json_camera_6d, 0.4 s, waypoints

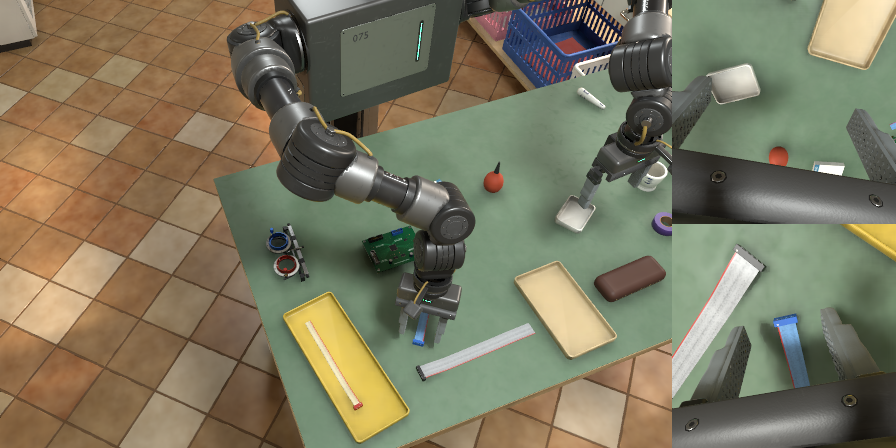R 163 206 1175, -6 78 62, -96 -23 18, 58. L 518 -63 1152, 1 60 80, -90 35 -25, 110. Base. Camera 1965, -1 -60 -80
{"right": {"position": [0.163, 0.206, 1.175], "rotation": [-0.282, 0.583, -0.761, -0.957, -0.225, 0.183], "gripper": 0.058}, "left": {"position": [0.518, -0.063, 1.152], "rotation": [0.429, 0.717, -0.549, -0.903, 0.347, -0.253], "gripper": 0.110}, "base": [0.000, 0.000, 0.000]}

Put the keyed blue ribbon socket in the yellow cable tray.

{"right": {"position": [0.164, 0.228, 1.201], "rotation": [-0.278, 0.581, -0.765, -0.958, -0.222, 0.180], "gripper": 0.040}, "left": {"position": [0.518, -0.063, 1.152], "rotation": [0.429, 0.717, -0.549, -0.903, 0.347, -0.253], "gripper": 0.110}, "base": [0.000, 0.000, 0.000]}
